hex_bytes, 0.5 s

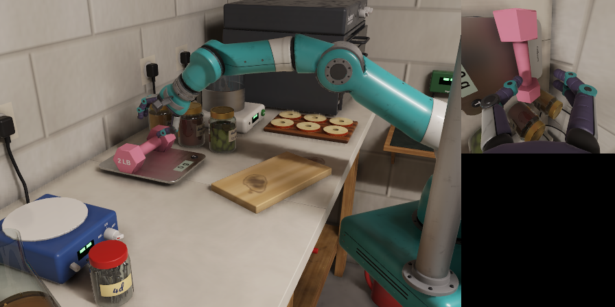R -189 357 995, -65 71 29, -64 -71 29, 45, tips 0 -31 122, 10 29 123, -10 29 123. Camera 1372, 0 40 92, 100 1 0

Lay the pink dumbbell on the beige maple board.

7F66B2A1B800800800AD680087E7F98007AB8008007AB800
